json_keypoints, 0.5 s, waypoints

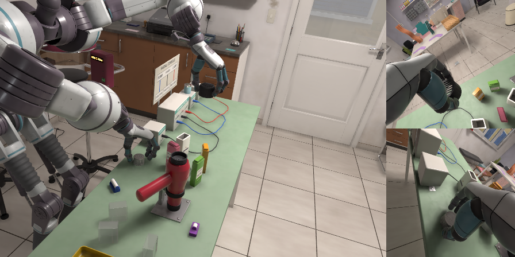R 490 -3 32, -1 0 -100, 64 76 0, 55, tips 21 20 153, 30 95 155, 6 95 155. L 696 115 327, 0 0 -100, -100 0 0, 49, tips 22 -23 153, 30 -92 154, 6 -93 155. Camera 938 -929 740, -22 85 -48, 94 31 11
{"right": {"points": [491.1, -3.4, 151.7, 466.2, -32.0, 31.9, 514.3, 25.1, 31.5], "thumb": [21.3, 20.2, 153.4], "index": [29.7, 95.4, 154.5], "middle": [5.6, 95.3, 154.6]}, "left": {"points": [696.7, 115.2, 446.6, 661.8, 115.1, 326.7, 730.9, 115.0, 326.5], "thumb": [21.8, -22.8, 152.9], "index": [29.9, -91.6, 154.3], "middle": [5.7, -93.1, 154.9]}}

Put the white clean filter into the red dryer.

{"right": {"points": [490.9, -4.2, 151.7, 476.8, -19.1, 31.7, 503.3, 12.0, 31.7], "thumb": [21.3, 28.9, 152.6], "index": [29.7, 85.9, 154.8], "middle": [5.6, 83.8, 154.7]}, "left": {"points": [695.9, 114.8, 446.7, 668.8, 114.8, 326.7, 723.8, 115.1, 326.8], "thumb": [23.9, -52.7, 146.0], "index": [29.4, -73.1, 150.3], "middle": [7.0, -82.5, 151.3]}}
